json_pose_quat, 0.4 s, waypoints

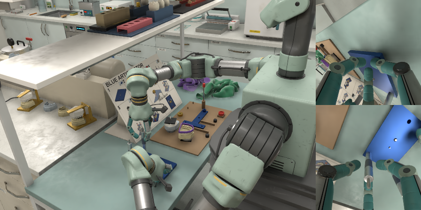R 518 13 107, 0 0 -100, -1 100 0, 34, tips 0 -25 147, 22 12 147, -22 12 147. L 385 95 34, 11 -66 -74, -11 74 -67, 11, tips 0 13 146, 12 -7 146, -12 -6 147. Base. Camera -81 758 763, 50 -72 -48, -84 -54 -6
{"right": {"position": [0.518, 0.013, 0.107], "rotation": [0.001, -0.004, 1.000, 0.000], "gripper": 0.034, "thumb": [0.000, -0.025, 0.147], "index": [0.022, 0.012, 0.147], "middle": [-0.022, 0.012, 0.147]}, "left": {"position": [0.385, 0.095, 0.034], "rotation": [0.031, -0.069, 0.931, -0.357], "gripper": 0.011, "thumb": [0.000, 0.013, 0.146], "index": [0.012, -0.007, 0.146], "middle": [-0.012, -0.006, 0.147]}, "base": [0.000, 0.000, 0.000]}

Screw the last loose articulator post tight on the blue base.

{"right": {"rotation": [0.000, -0.465, 0.885, 0.000], "gripper": 0.033, "index": [0.022, 0.012, 0.146], "middle": [-0.022, 0.012, 0.146]}, "left": {"position": [0.385, 0.095, 0.029], "rotation": [0.028, -0.070, 0.931, -0.356], "gripper": 0.021, "thumb": [0.000, 0.028, 0.151], "index": [0.011, -0.006, 0.146], "middle": [-0.012, -0.007, 0.147]}}
